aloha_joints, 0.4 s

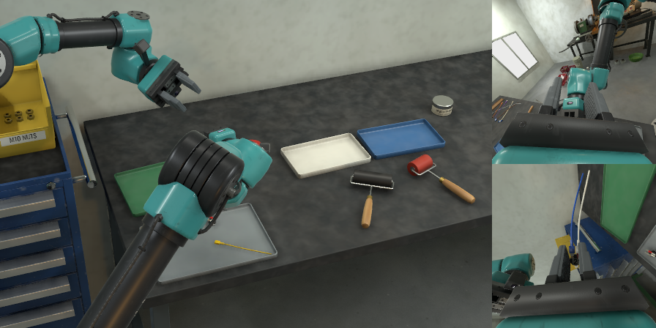R joints -11 45 101 -87 -40 -52, 726 54 245, 32 89 -33, -14 -30 -94, 17. L joints -5 39 69 69 86 41, 664 56 405, -13 -99 -3, -82 12 -56, 40. Camera -371 -920 1291, 63 49 -60, 62 -78 1
[-0.096, 0.676, 1.211, 1.202, 1.494, 0.719, 0.42, -0.195, 0.779, 1.769, -1.519, -0.703, -0.900, 0.18]

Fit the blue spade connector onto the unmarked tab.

[-0.096, 0.675, 1.212, 1.202, 1.493, 0.719, 0.42, -0.293, 0.814, 1.767, -1.423, -0.445, -1.152, 0.00]
